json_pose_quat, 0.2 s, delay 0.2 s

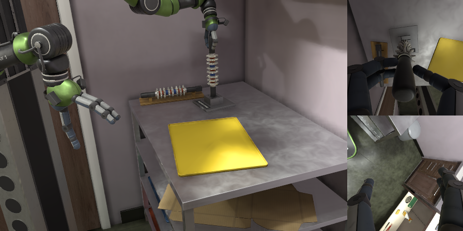R 304 -238 1080, 57 -6 -82, 82 -7 57, 126, tips 0 -75 146, 12 74 147, -12 74 147. L 488 649 1078, 0 0 -100, 39 -92 0, 26, tips 0 22 129, 12 -21 130, -12 -21 130. Base. Camera 699 -939 1435, -24 89 -39, 97 22 -7
{"right": {"position": [0.304, -0.238, 1.080], "rotation": [0.223, 0.704, 0.643, 0.200], "gripper": 0.126, "thumb": [0.000, -0.075, 0.146], "index": [0.012, 0.074, 0.147], "middle": [-0.012, 0.074, 0.147]}, "left": {"position": [0.488, 0.649, 1.078], "rotation": [0.002, 0.980, 0.197, 0.001], "gripper": 0.026, "thumb": [0.000, 0.022, 0.129], "index": [0.012, -0.021, 0.130], "middle": [-0.012, -0.021, 0.130]}, "base": [0.000, 0.000, 0.000]}

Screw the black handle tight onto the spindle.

{"left": {"position": [0.489, 0.650, 1.077], "rotation": [-0.001, 0.954, 0.299, -0.002], "gripper": 0.038, "thumb": [0.000, 0.028, 0.129], "index": [0.012, -0.027, 0.131], "middle": [-0.012, -0.027, 0.131]}}
